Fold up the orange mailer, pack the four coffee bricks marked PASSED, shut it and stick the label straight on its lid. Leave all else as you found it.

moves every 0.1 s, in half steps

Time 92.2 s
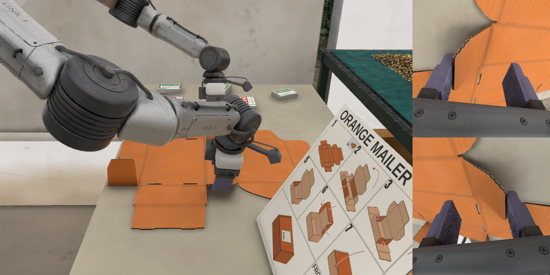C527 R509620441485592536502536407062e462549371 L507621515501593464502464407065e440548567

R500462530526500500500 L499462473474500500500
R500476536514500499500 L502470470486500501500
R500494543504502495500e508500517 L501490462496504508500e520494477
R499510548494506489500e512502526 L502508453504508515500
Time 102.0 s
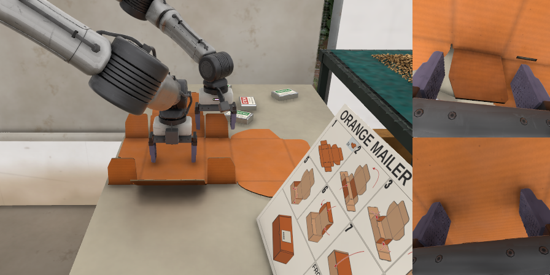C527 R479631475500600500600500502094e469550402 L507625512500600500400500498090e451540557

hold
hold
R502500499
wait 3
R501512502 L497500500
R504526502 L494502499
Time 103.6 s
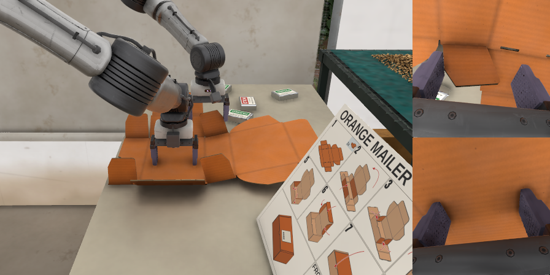C527 R480633475500600500600500502094e468551403 L502618512501600500400501498091e449536564

L443478501
L436484499
L435492497
L435502497
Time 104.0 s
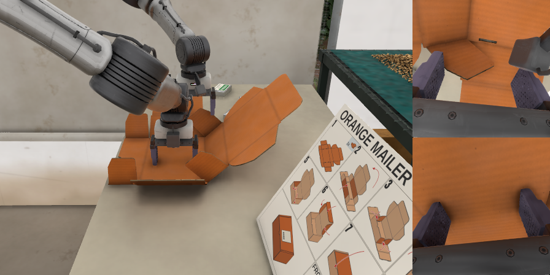C527 R480633475500600500600500502094e469550403 L491613511502600500400502498091e446534571

L436512499
L437520500
L444526500
L452530499
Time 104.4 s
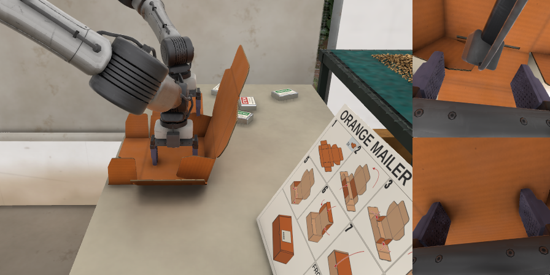C527 R480633475500600500600500502094e469550403 L481614510503600500400503498090e442535575

R498528501 L472524499
L497514500
L533500500
L561494501e528488471
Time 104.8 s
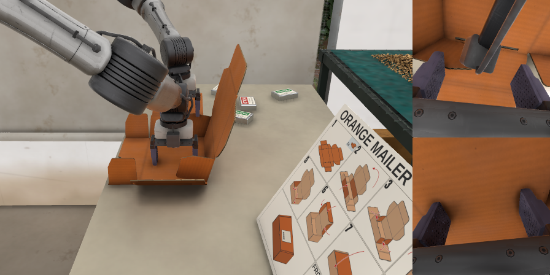C527 R480633475500600500600500502094e469550403 L483613509503600500400503498090e443535575

L581502503e534492459
L582506505e531496456
L554476511
L515438516
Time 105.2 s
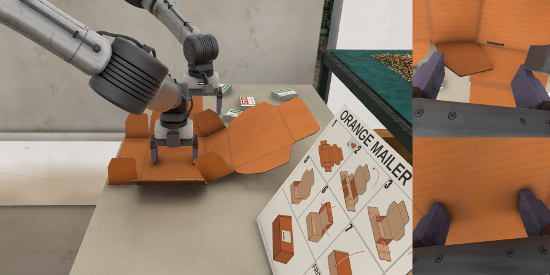C527 R480633475500600500600500502094e469550403 L497612510500600500400500498090e449533568

L448442515
L388476508
L353500502e452502559
L350502502e452506552
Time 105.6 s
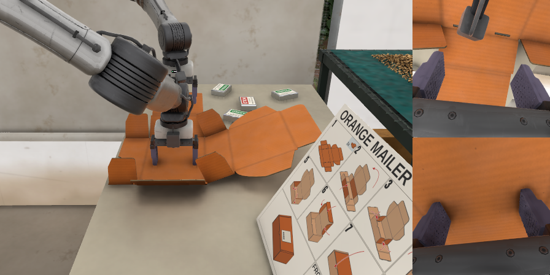C527 R480633475500600500600500502094e469550403 L475604511500600500400500498090e442530579

L352504501e451512545
L357510502e452520537
L397538501
L443568501
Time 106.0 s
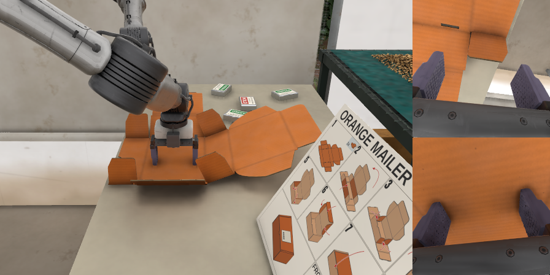C527 R480633475500600500600500502094e469550403 L451609511500600500400500498090e433534586

L479588499
L496586501
L506560501
L510530503
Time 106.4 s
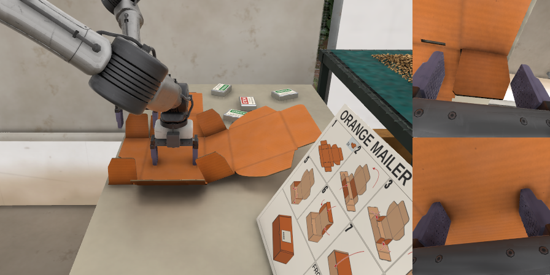C527 R480633475500600500600500502094e469550403 L451624511500600500400500498090e431542582

L512508503
L511500504
L512490503500500497500
L515480503501500494500
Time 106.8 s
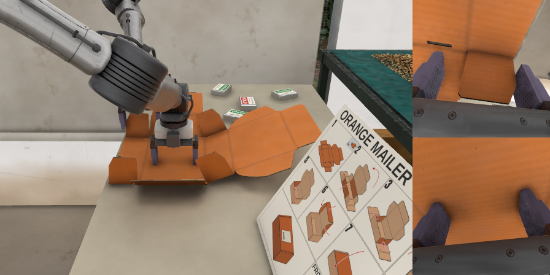C527 R480633475500600500600500502094e469550403 L453624511500600500400500498091e432542582

L522470503500500490500
L531462504500500487500
L541458504501500482500
R494528499500498500500 L549458505502500476500e510476507
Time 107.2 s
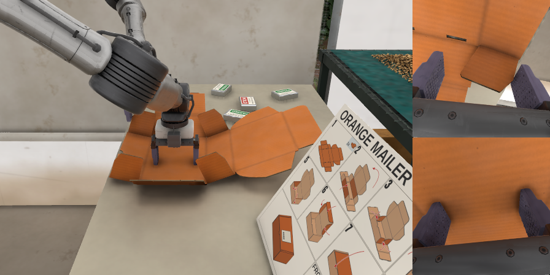C527 R480633475500600500600500501094e469550403 L458616511509600500400509498091e433539583

L554464501500500474500
L557474499500500474500
L559482498500500474500
L560492499500500474500
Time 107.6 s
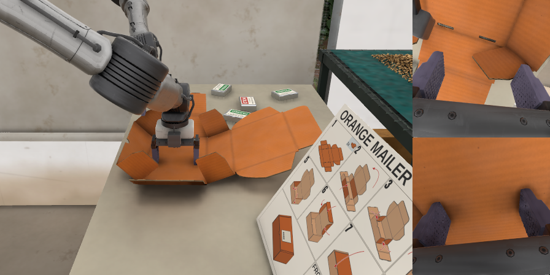C527 R480633475500600500600500501094e469550403 L469610510525597501403525498091e435536583

L558506500499500476500
L554516501500498477500
L544526501501498482500
R493528498 L536532500500500487500
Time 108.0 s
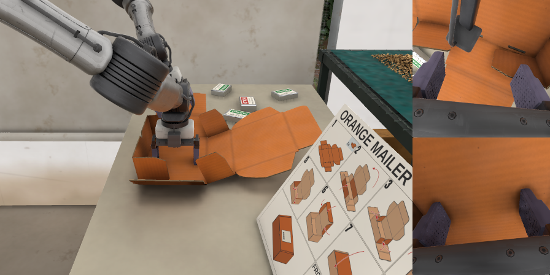C527 R480633475500600500600500501094e469550403 L481611510536593501407536498089e436537581

L518530501498500491500
hold
hold
R500510497500498500500
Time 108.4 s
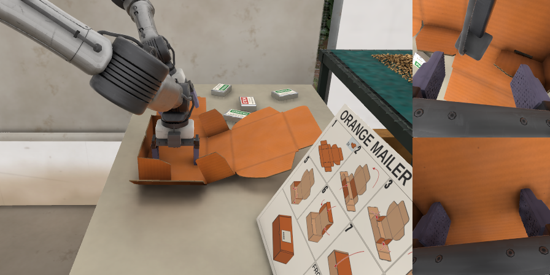C527 R480633475500600500600500501094e469550403 L482611510537593500407537498089e437537580

R512490496500500500500
R534456489500502500500
R557426482500504500500
R574428465 L495520504502500496500
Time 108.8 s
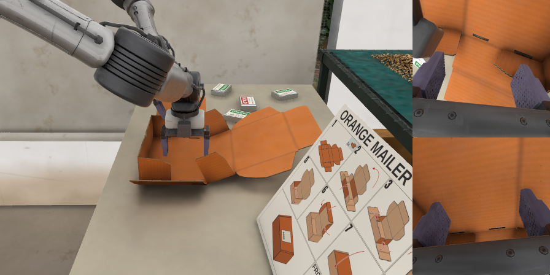C527 R489623473500600500600500499094e472546400 L482611510537593500407537498089e437537580

R583448451
R576470431
R556484422e506472445
R527498411e499478433
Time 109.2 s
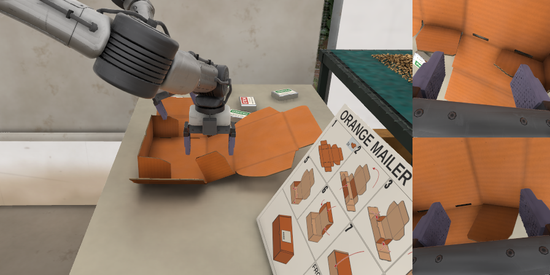C527 R503617459500600500600500499094e474539391 L482611510537593501407537498089e437537580

R504504414
R486506443
R477502477
R471494502
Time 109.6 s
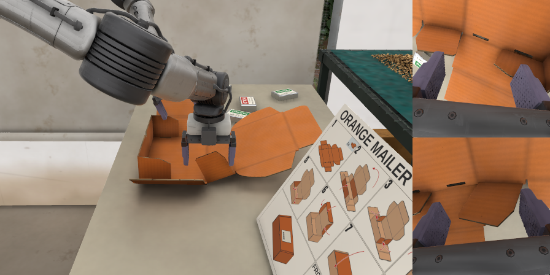C527 R502617449500600500600500499094e473537381 L482611510537593501407537498089e437537580

R465488504
R454486503
R445486504
R439494506
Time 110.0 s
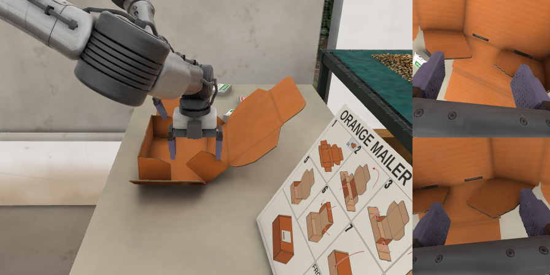C527 R493613450501600500600499499094e472536377 L483611510537593501407537498089e437537580

R438504508
R440514504
R443522501
R453530501
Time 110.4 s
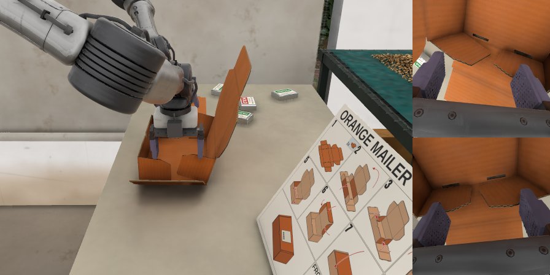C527 R483614451502600500600498499094e470538376 L483611510537593501407537498089e437537580

R464532500e494514505
R479530499
hold
hold
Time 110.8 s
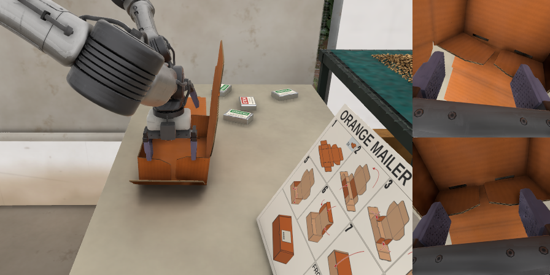C527 R480615451503600500600497499093e470539376 L483611510537593501407537498089e437537580

R491526495499500506479 L489502509499494511473
R491528495 L482484516498488530500
L478460530495478546500e511458514
R494528495499500506500 L481442540492468552500e506448524
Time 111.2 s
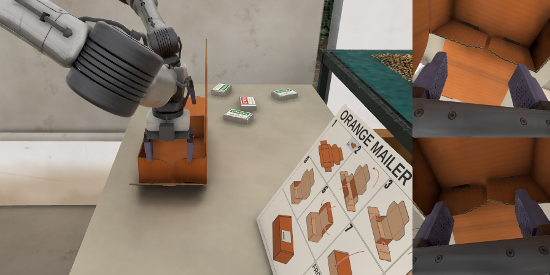C527 R479616451500600500600500499083e470539376 L480608513519598501402519490083e438533581

R502526496 L487450565489452544500e482458539
L496470586488436527500e456474554
L500488601490426513500e441486558
L504494603490424507500e437486556
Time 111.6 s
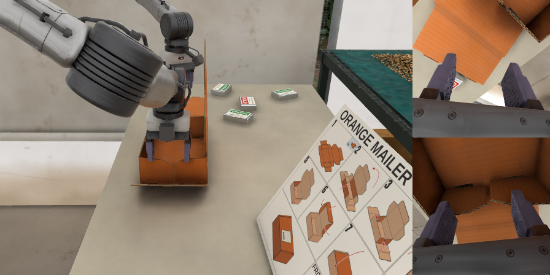C527 R478616451498600500600502499073e470539376 L479601532498600495417495444062e431527591

L505494605492424506500
L505494602492426506500
L505500602494426505500
L505512595494426505500
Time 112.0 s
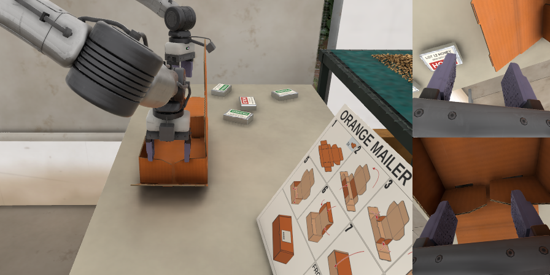C527 R479616451498600500600502499073e470539376 L479600550498599489451489413062e419524600

L507546571492434506500
L507582545490446507500
L506608521492456506500e510548477
L505608509494466505500e515550471
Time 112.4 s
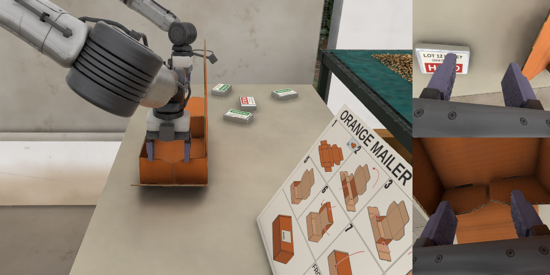C527 R479616451498600500600502499073e470539376 L481614561499598482490482402062e416530600

L504572502497480502500e513534477
L503528500
hold
hold
hold
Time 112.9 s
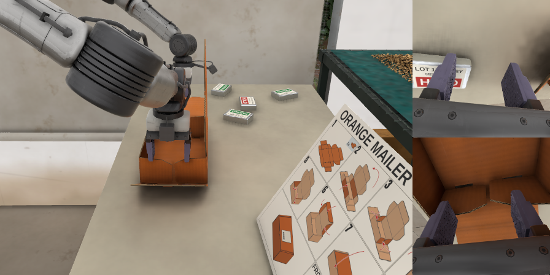C527 R479616451498600500600502499073e470539376 L481623561500598481499481402062e418534597

hold
hold
L501498502
hold
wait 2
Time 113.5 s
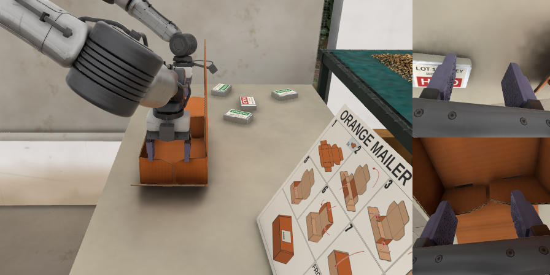C527 R479616451498600500600502499073e470539376 L481623561500598481499481402062e418534597

L501496472
L500492444497498500500
L500482442493498500500
L499474463490500500500
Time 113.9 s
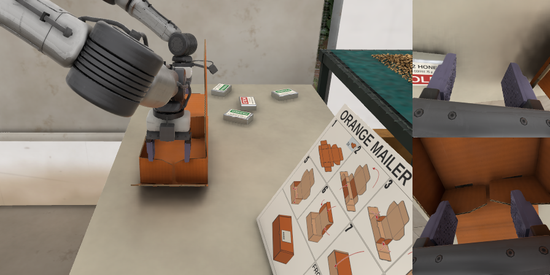C527 R479616451498600500600502499073e470539376 L481621553500598478500478402062e419535596

L499462460
L499452453
L501448439506500501500
L501454429510500500500
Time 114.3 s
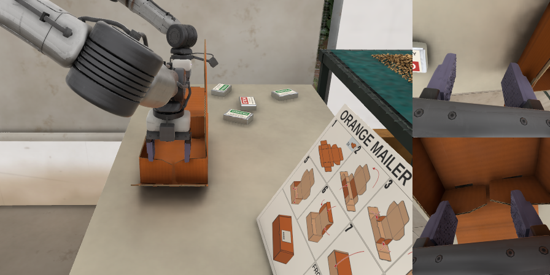C527 R479616451498600500600502499073e470539376 L481611542500598478500478402062e420533596

L501462419510500500500e540494477
L498472413507500500500e545498470
L500480412
L500490412501500502500
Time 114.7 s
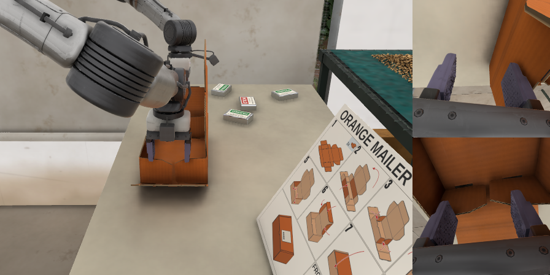C527 R479616451498600500600502499073e470539376 L481606524500598483500483402062e429532591

L499504417
L499518423
L499534433
R503524498 L500546444
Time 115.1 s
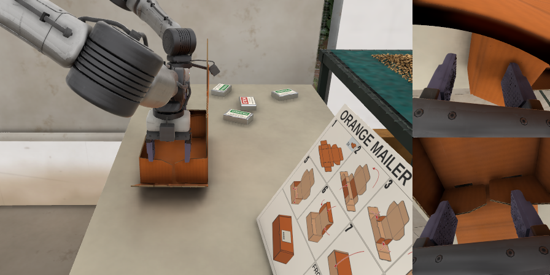C527 R479616451498600500600502499073e470539376 L481609511500599483500483401062e435538582

L499558463504500499500
L498568481513500500500
L498574494523500500500e521526451
L497572500527500499500
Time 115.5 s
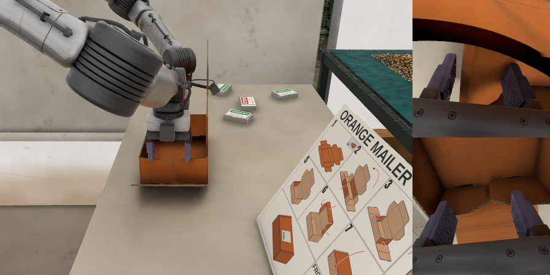C527 R479616451498600500600502499074e470539376 L482623506500600493500493400062e439544573

L498548501520502500500
L498520504510500500500
L499504506
hold
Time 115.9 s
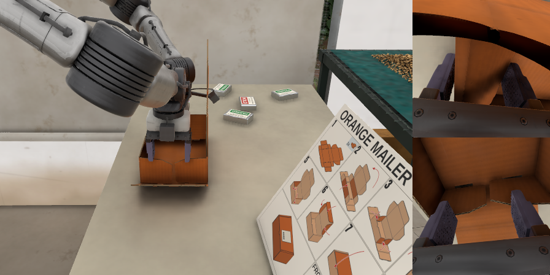C527 R479616451498600500600502499074e470539376 L481627506500600500500500400063e441546568

L498502504501500502460
L499500506500500500460
L499500508500500500460
L500500513
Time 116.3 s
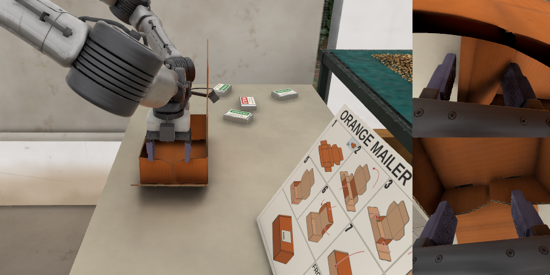C527 R479616451498600500600502499074e470539376 L481627506500600499500499400063e440546569

L499500516
L501500517501500502460
L501500517500500500460
L501500517502500499463
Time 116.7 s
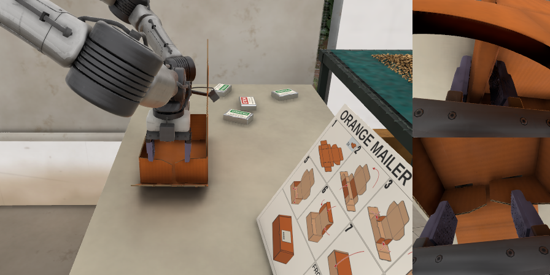C527 R479616451498600500600502499074e470539376 L481627509500600499500499400024e440546570

L499498516
hold
L499496506
L500494500
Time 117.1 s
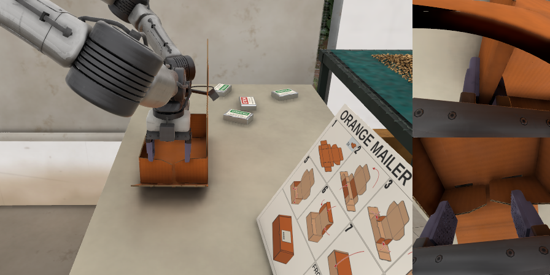C527 R479616451498600500600502499074e470539376 L481627511500600501500501400009e439545571

hold
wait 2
L500500503501500502522
L501502504506500501500
L500504510516500501500
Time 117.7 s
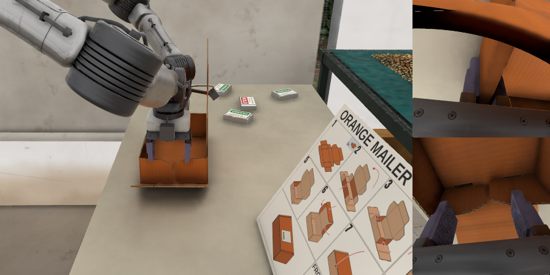C527 R479616451498600500600502499074e470539376 L481626511500600502500502400008e439545571

L500508513526500500500
L501514517536500500500
L500514513536500500500
L499518508524500499500
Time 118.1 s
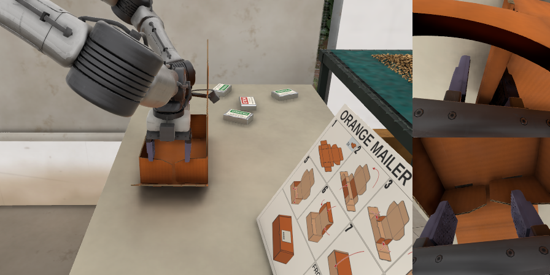C527 R479616451498600500600502499073e470539376 L482628513500598521500521402031e443546565

L499524506510500500500
L498528504e503508488
L498532504
L498532504
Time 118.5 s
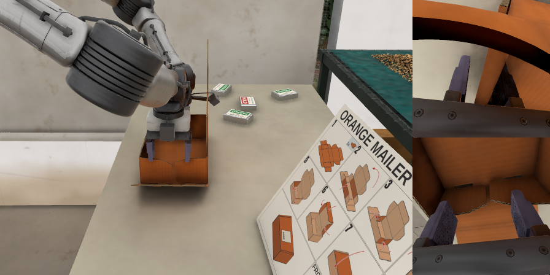C527 R479616451498600500600502499073e470539376 L482629514501597525500525403031e444546563

L496532505
hold
hold
L496534505
